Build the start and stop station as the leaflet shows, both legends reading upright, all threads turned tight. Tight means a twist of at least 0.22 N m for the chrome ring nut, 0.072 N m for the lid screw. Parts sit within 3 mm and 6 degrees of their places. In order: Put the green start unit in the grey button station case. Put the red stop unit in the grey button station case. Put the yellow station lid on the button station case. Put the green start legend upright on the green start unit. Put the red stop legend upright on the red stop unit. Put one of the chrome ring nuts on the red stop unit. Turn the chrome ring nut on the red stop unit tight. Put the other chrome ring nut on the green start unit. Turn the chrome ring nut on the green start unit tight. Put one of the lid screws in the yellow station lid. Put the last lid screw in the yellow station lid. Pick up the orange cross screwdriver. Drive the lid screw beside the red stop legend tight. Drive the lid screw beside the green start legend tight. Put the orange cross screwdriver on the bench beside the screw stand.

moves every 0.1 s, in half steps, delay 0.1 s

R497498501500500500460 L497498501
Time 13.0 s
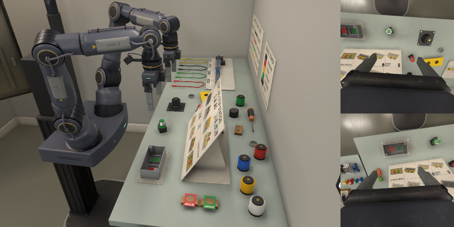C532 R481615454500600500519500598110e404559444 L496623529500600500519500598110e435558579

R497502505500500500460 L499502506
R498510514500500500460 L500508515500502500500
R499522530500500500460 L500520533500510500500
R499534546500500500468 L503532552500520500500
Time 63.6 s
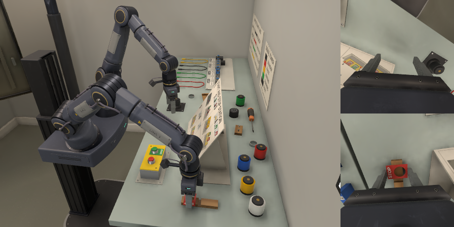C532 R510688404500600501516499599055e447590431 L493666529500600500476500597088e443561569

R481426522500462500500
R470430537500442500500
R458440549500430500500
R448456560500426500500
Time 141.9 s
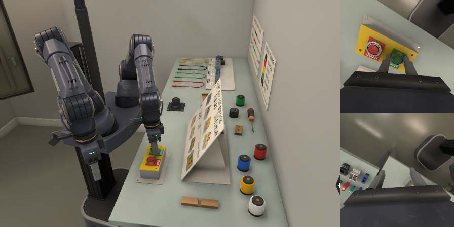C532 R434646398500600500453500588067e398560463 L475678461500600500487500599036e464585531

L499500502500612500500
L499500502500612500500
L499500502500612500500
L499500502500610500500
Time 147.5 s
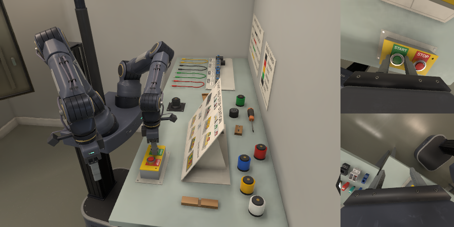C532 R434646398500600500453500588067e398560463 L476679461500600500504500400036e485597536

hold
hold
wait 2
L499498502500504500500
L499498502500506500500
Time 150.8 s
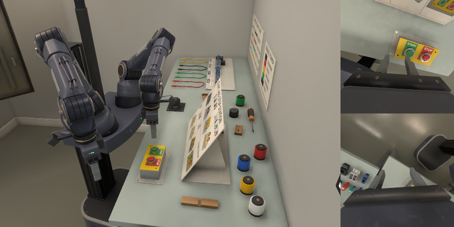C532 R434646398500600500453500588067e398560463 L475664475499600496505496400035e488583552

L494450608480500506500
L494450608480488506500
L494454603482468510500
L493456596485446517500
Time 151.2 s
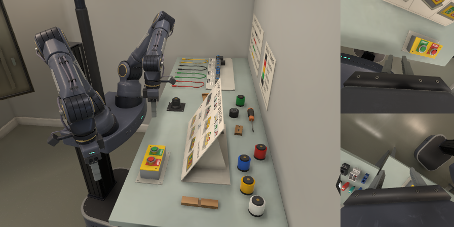C532 R434646398500600500453500588067e398560463 L475653497497598481508481402024e486571582

L495462583487428523500
L496466571489418528500
L496468566492414532500
L496468566496414533500
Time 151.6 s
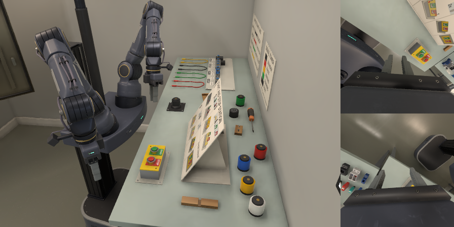C532 R434646398500600500453500588067e398560463 L474645514495595469554477419024e471562605

L498470567498414532500
L499472568503416532500
L501472569505418533500
L508474570505416533500
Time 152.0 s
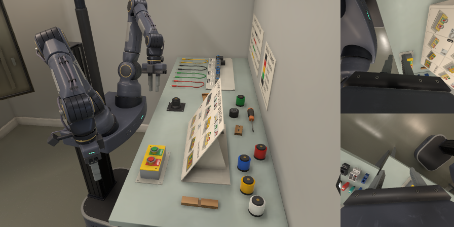C532 R434646398500600500453500588067e398560463 L474639528494593464594494467024e449559617

L515476568506414534500
L526482563507416532500
L539486558507416532500
L553494548505416533500
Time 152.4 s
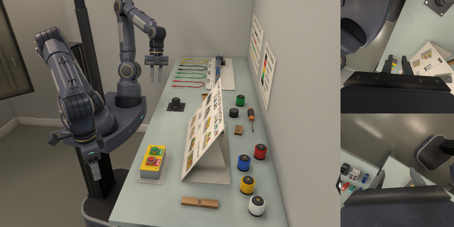C532 R434646398500600500453500588067e398560463 L477634541494593464595517527024e432559620

L561500539505414533500
L566508528506416534500
L569512518507416532500
L572516511507414532500
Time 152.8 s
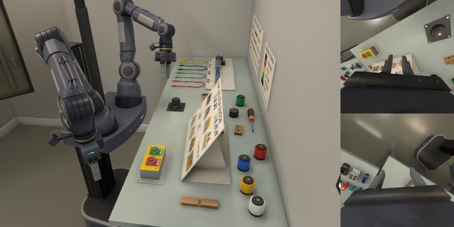C532 R434646398500600500453500588067e398560463 L489634549493593464556533576024e435558618

L570516506505416531500
L569516503505416531500
L569516503505416531500
L569518503505412531500
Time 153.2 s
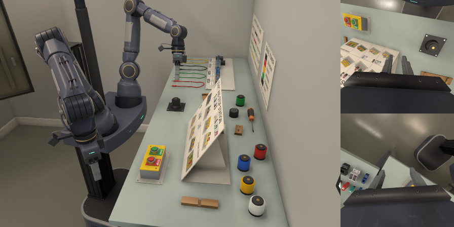C532 R434646398500600500453500588067e398560463 L504638550493593464495535593024e450559618

L569518503505412531500e567520502
L569516503505416531500e564522499
L570516506505414533500e561520493
L572518502504418530500e560520486
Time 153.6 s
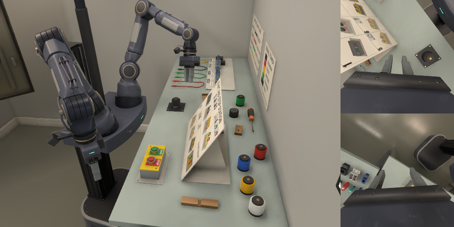C532 R434646398500600500453500588067e398560463 L519642551493593465434523572024e464563618

L580520504504420528500
L591524504504436524500
L606528505503456517500
L612532501501480507500
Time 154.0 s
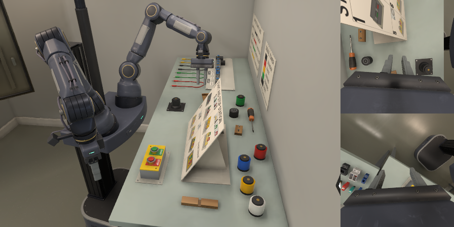C532 R434646398500600500453500588067e398560463 L536646551493593464404503527024e478568614

L614534497
L607538488
L600546474499500497500
L588556452e578584446
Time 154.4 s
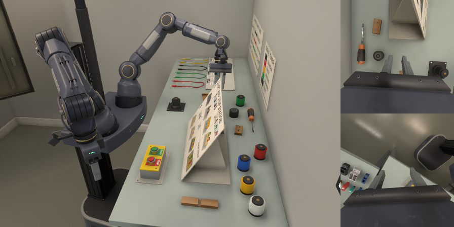C532 R434646398500600500453500588067e398560463 L559653550493593464402499518024e496581607

L571562436
L553566423
L538564418
L522556424
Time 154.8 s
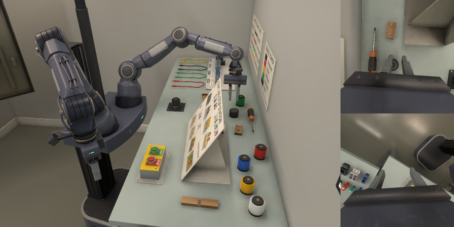C532 R434646398500600500453500588067e398560463 L575666538493593464402499517024e510598594

L514546436
L508530455
L504518471
L501510487
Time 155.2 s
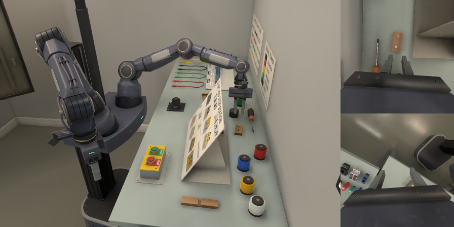C532 R434646398500600500453500588067e398560463 L579676524493593464402500518024e514608583

L499502497
hold
L497498501
hold
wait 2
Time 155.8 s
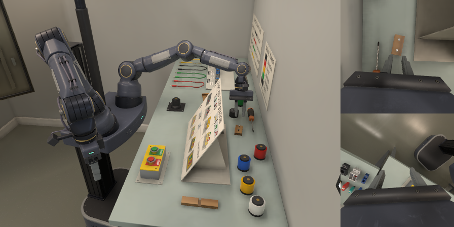C532 R434646398500600500453500588067e398560463 L579678522494593464402500518024e515610581

L497498501
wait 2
L497500501
L496504494
L496512485500498500500
L497522474
L496530470502496501500
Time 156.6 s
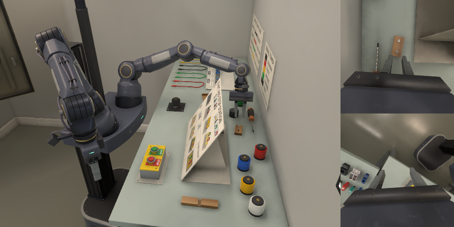C532 R434646398500600500453500588067e398560463 L579679521494593464401500517024e515610580

L497532477
L497530488
L497522497
L498514499
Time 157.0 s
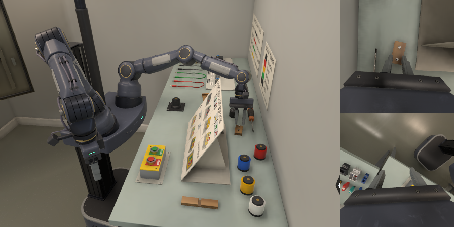C532 R434646398500600500453500588067e398560463 L578686516494593465401499515024e516614576

hold
hold
hold
L497498503498500499476
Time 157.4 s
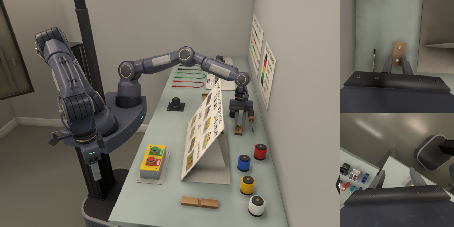C532 R434646398500600500453500588067e398560463 L578688515494593465401500515024e516616576

hold
L499498502500500500500
L499498502
hold
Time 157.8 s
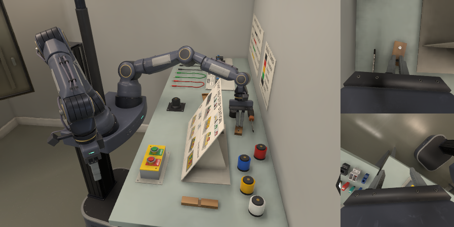C532 R434646398500600500453500588067e398560463 L578688515494593464401500515008e516615576

hold
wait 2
L499488502
L498474504
L495450515
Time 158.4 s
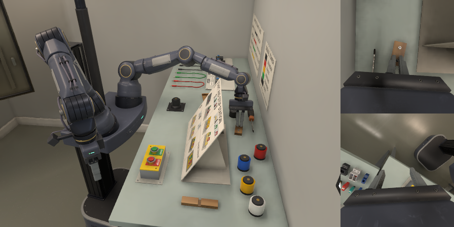C532 R434646398500600500453500588067e398560463 L578687515494593465401500515008e516615576

L492436532
L487424558
L482422578
L473418587e471430577
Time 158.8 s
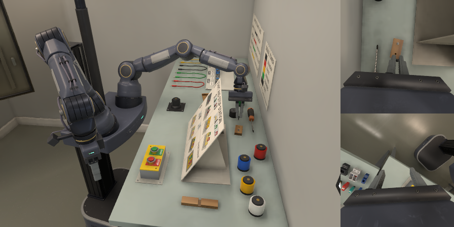C532 R434646398500600500453500588067e398560463 L577676521494593465401500515008e513606581

L462420582e464432574
L449418567e453430564
L436414557
L422416541
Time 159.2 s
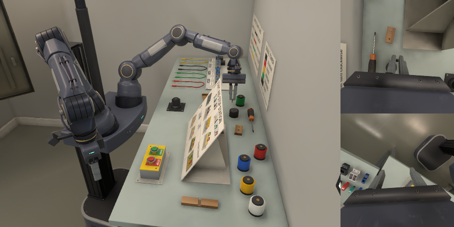C532 R434646398500600500453500588067e398560463 L570659537495593464401500515008e505590597

L416422529499502502500
L408422517500506500500
L403428504502508501500
L401442481501508503500
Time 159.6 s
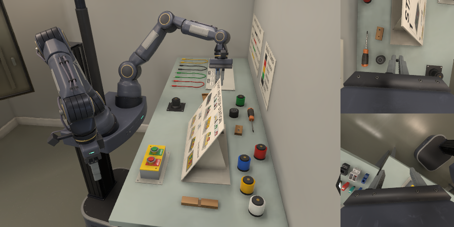C532 R434646398500600500453500588067e398560463 L553642544495593464401501517008e490575606

L402460459499508502500
L409482434499508502500
L417500418500508500500
L431516406500508500500e511500472
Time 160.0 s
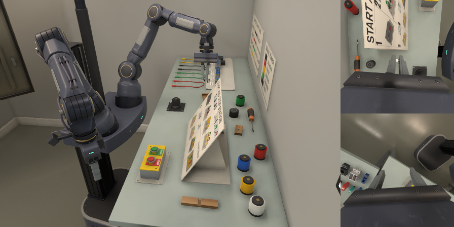C532 R434646398500600500453500588067e398560463 L533633537492593465403500522008e479567607

L440526402500508500500
L445532400500508500500
L445534400498508499500
L446534402498508499500
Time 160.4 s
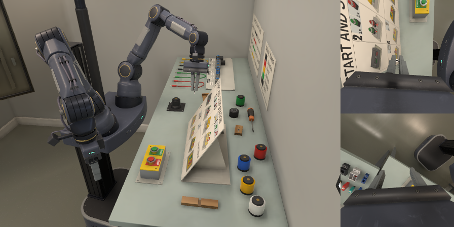C532 R434646398500600500453500588067e398560463 L520638516490594466404500528008e482568599

L446534402498508499500
L447532401499508502500
L449532401500506500500e522524424
L447534401498504499500
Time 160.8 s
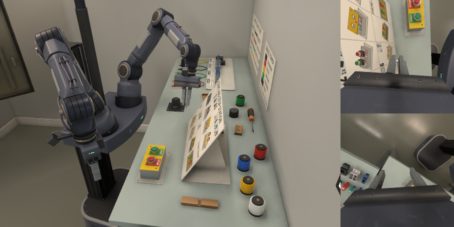C532 R434646398500600500453500588067e398560463 L509646495488593467406500534008e487571585

L447532401
L447532401
L448532403
L449534401
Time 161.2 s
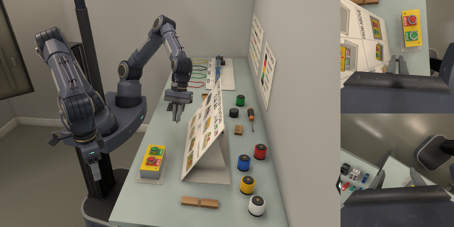C532 R434646398500600500453500588067e398560463 L498653474487593467406500535008e488576567

L447534401e487542408
L448534403
L449534406
L452536412
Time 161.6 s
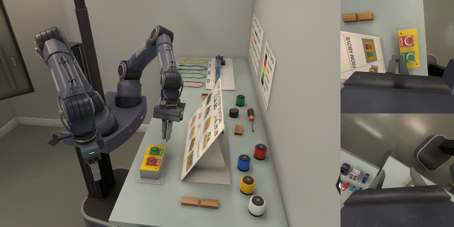C532 R434646398500600500453500588067e398560463 L488660453487593467406500535008e485584548

L460538424
L469538444
L479536464
L489530482
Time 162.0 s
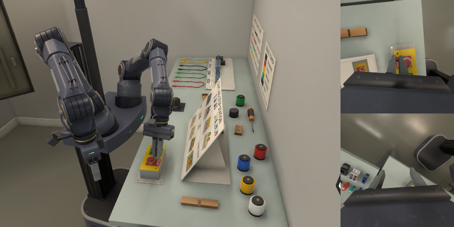C532 R434646398500600500453500588067e398560463 L479669437487593467406500535008e478594533

L495520496
L499510502
hold
L498498504500502500500
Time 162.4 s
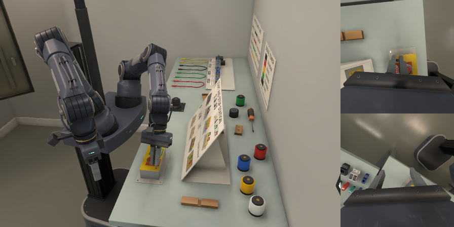C532 R434646398500600500453500588067e398560463 L478674434487593466406500535008e478597530

hold
hold
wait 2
L501500503
L502502501
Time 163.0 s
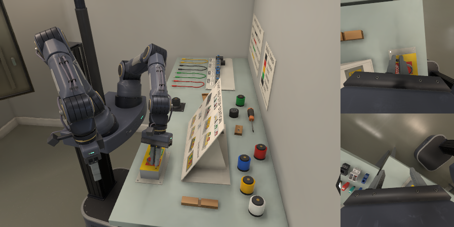C532 R434646398500600500453500588067e398560463 L477674434487593466407500536008e478597530

L502506501
L499508502
L498508504
L498508504
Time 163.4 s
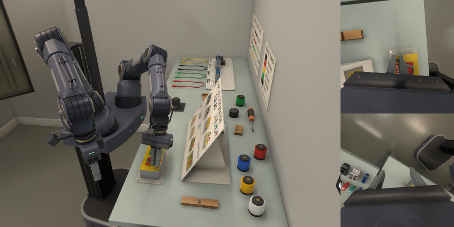C532 R434646398500600500453500588067e398560463 L478675434487593466407500536008e478598529

L499508502
L499508502
L499498502
hold
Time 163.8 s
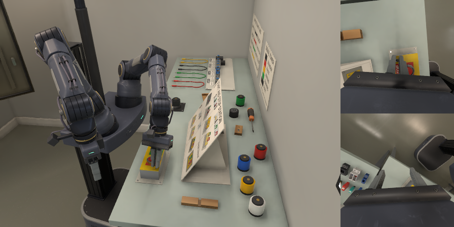C532 R434646398500600500453500588067e398560463 L478676434487593466407500536008e478599529

hold
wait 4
L497500503
hold
hold
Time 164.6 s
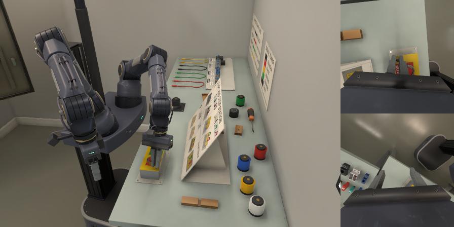C532 R434646398500600500453500588067e398560463 L478676434487593466407500536008e478599529

L497502503
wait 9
L496502505
hold
hold
hold
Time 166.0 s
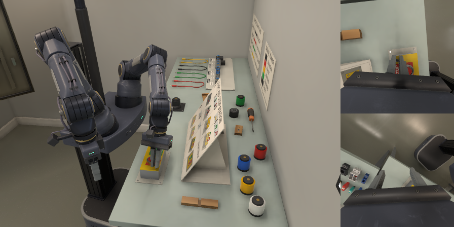C532 R434646398500600500453500588067e398560463 L477677435487593466407500536008e478598529

hold
L499500502
hold
hold
hold
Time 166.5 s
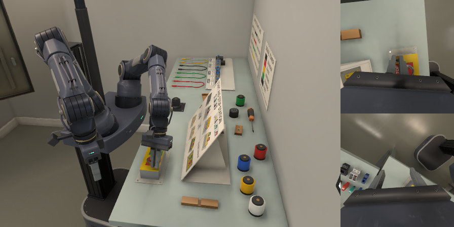C532 R434646398500600500453500588067e398560463 L477677434487593466407500536008e478599529

L498500504
L498502504
L499504502
L499506502
L499506502
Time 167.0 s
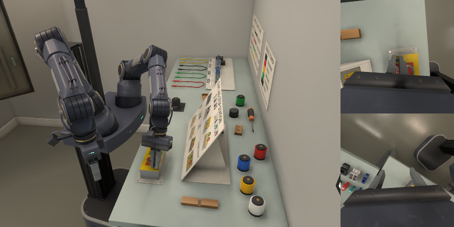C532 R434646398500600500453500588067e398560463 L477678435487593466407500536008e478599529

hold
L499498502
hold
hold
hold
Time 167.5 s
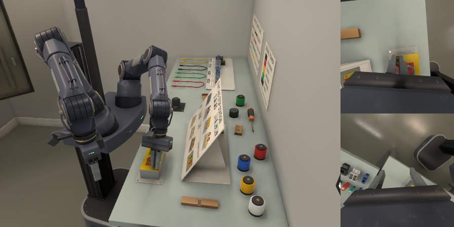C532 R434646398500600500453500588067e398560463 L478678435487593467407500536008e478599529

hold
hold
L499498502500500500510
L499498502500500500507
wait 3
L497492503
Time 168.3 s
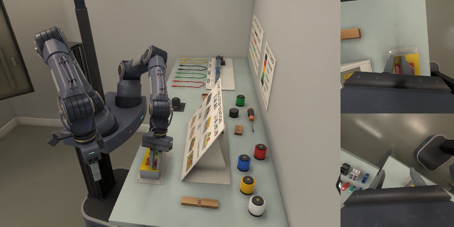C532 R434646398500600500453500588067e398560463 L478678434487593467407500536017e478599529

L498480504
L499466511
L504458520500500500509
L512462545497500501500
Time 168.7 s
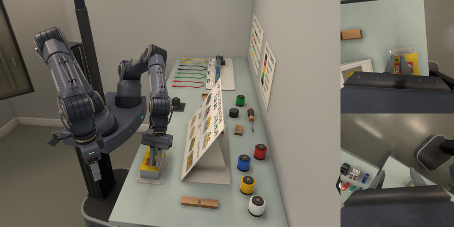C532 R434646398500600500453500588067e398560463 L478675435487593467407500536015e478597530

L525470575496500500500
L532480598493500501500
L534486608493500501500
L534490613495500502500e539458602
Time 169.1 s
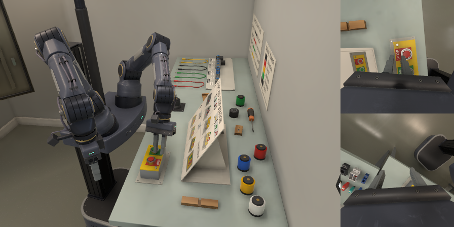C532 R434646398500600500453500588067e398560463 L482669448487592464407501536024e483586543

L535494615495500502500
L537494616493500501500
L537494616493500501500
L534494613
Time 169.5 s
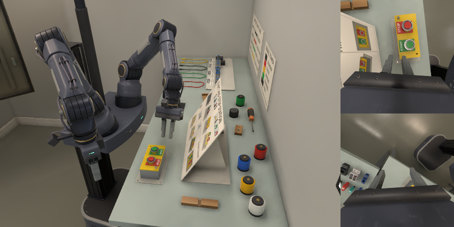C532 R434646398500600500453500588067e398560463 L490667472486590459407502536024e489578565

L537494616e509486601
L536494618
L538494619500498500500
L536494618
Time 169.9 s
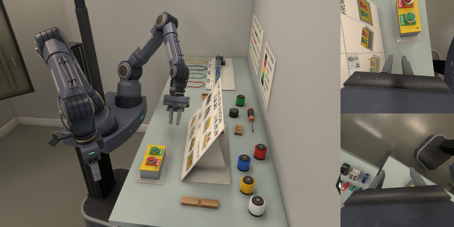C532 R434646398500600500453500588067e398560463 L498666495486589457407502536024e491574586

L537494616502496501500
L537496616501496503500e474492585
L535494615501494503500e469494581
L539496617500494500500
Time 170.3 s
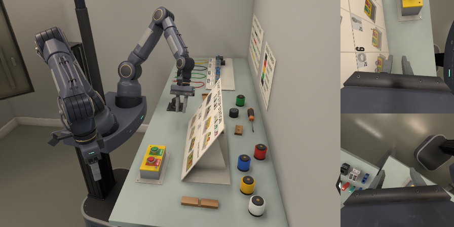C532 R434646398500600500453500588067e398560463 L506665519486589457406502533024e486571605

L539496615500494500500
L547496608502494501500
L562498599502494501500
L580504581502494501500
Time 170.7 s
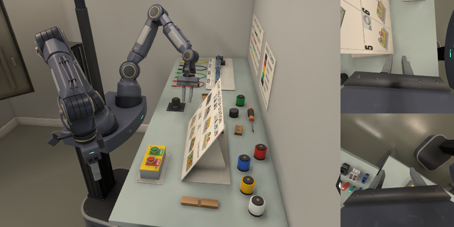C532 R434646398500600500453500588067e398560463 L515664542488589456404501529024e478570618

L598510559500494500500
L611514531500494500500e564548505
L614518506500494500500e575558490
L615518489500494500500e580562475
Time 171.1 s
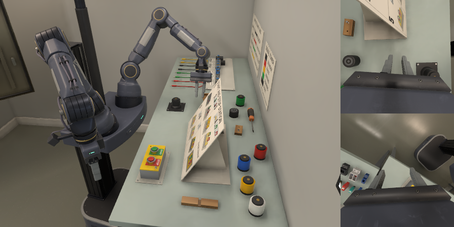C532 R434646398500600500453500588067e398560463 L534666555489589456403501525024e485576621

L612518477502494501500e577564463
L612518463500494500500
L607522450501494498500
L590522434501492498500
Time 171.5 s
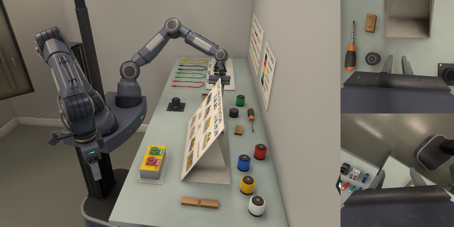C532 R434646398500600500453500588067e398560463 L559670550490589456402499521024e501590614

L577522414
L555520400500494500500
L533518396
L513514405499496497500
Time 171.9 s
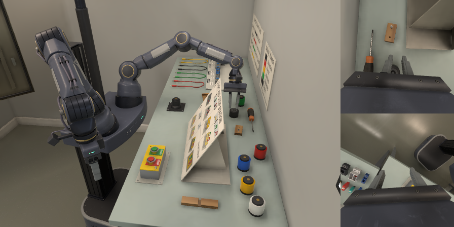C532 R434646398500600500453500588067e398560463 L575675534491589456401499517024e513604597

L505512418
L500506443
L499504464
L498500481500500500500
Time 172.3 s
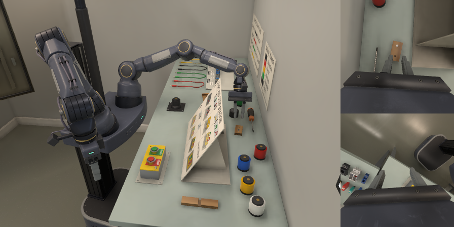C532 R434646398500600500453500588067e398560463 L577678517493589456401500515024e515610584

hold
hold
hold
hold
L497500501
